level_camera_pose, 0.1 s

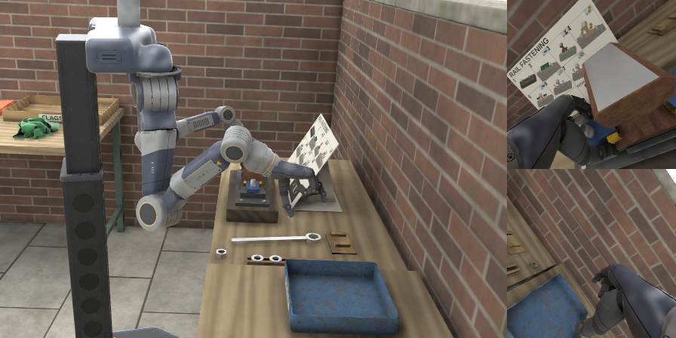R 156 529 1160, 39 91 -13, 90 -34 29, 53, tips 15 0 124, 15 93 126, 6 43 74, -10 41 66, -21 39 60. L 32 718 1903, 2 100 0, -99 2 -11, 58, tips 15 -10 124, 24 -83 125, 6 -84 125, -10 -40 66, -21 -39 60. Base. Camera 820, 2 36 93, 100 -5 0
R539632540539591487590466529053t500500500i500500500m500500500r500500500l500500500 L508679726502600500401502489058t500500500i500500500m500500500r500500500l500500500 B500500500

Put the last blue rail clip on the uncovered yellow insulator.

L508680726502600500401502489058
